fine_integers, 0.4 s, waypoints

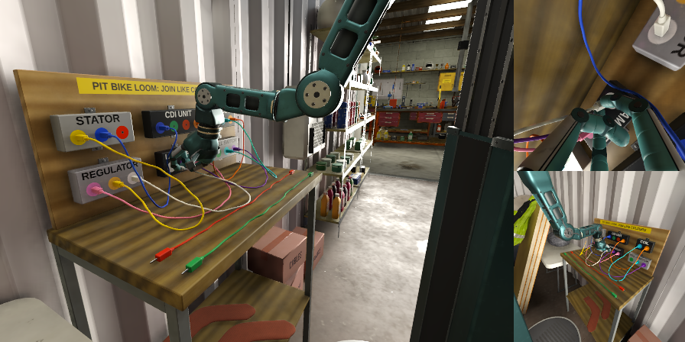R 606 -88 78, 74 -22 -64, 61 -19 77, 20, tips 0 30 106, 9 5 149, -13 8 152. Base. Camera 203 560 267, 25 -93 -27, -97 -25 -2
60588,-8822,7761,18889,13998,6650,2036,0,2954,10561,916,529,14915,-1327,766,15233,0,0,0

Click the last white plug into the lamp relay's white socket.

61796,-9130,7805,18848,13954,6707,529,0,2954,10656,-724,-379,13818,521,-304,14093,-3,0,1
